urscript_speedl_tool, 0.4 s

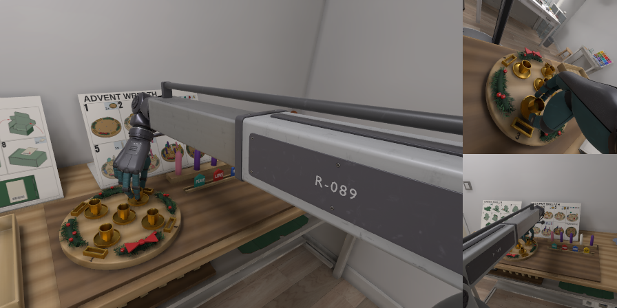R -216 422 605, -2 100 1, -14 1 -99, 35, tips 15 23 122, 24 72 123, 6 73 123, -8 31 78, -18 32 70. Base. Camera 493, 4 43 90, 100 -10 0

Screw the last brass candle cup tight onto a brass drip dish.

speedl(in_tool([-0.001, 0.000, 0.000, -0.01, 0.00, -0.03]), a=5)
rq_move(173)
set_thumb([0.000, 0.010, 0.000])
set_index([0.000, -0.011, 0.000])
set_middle([0.000, -0.008, 0.000])
set_ring([0.000, 0.000, 0.000])
set_little([0.000, 0.000, 0.000])
set_base([0.000, 0.000, 0.000])
